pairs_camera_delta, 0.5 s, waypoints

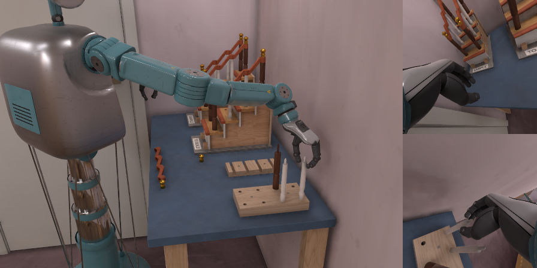R 324 86 1093, 4 91 42, 66 29 -70, 25, tips 15 26 124, 23 66 125, 6 67 125. L -251 -181 1691, 9 89 45, -79 34 -51, 25, tips 15 -27 124, 24 -66 125, 6 -67 125. Base. Camera 1597, -4 -91 -42

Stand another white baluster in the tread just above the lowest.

R: position x=+0 y=+11 z=+5 rotation rx=+0.3 ry=+0.3 rz=-0.2 grip=-14 thumb thumb_x=+0 thumb_y=+6 thumb_z=+0 index index_x=+0 index_y=-7 index_z=+0 middle middle_x=+0 middle_y=-8 middle_z=+0 | L: position x=+0 y=+0 z=+0 grip=+1 thumb thumb_x=+0 thumb_y=+0 thumb_z=+0 index index_x=-1 index_y=+0 index_z=+0 middle middle_x=+0 middle_y=+0 middle_z=+0 | base forward=+0 left=+0 turn_left=+0.0
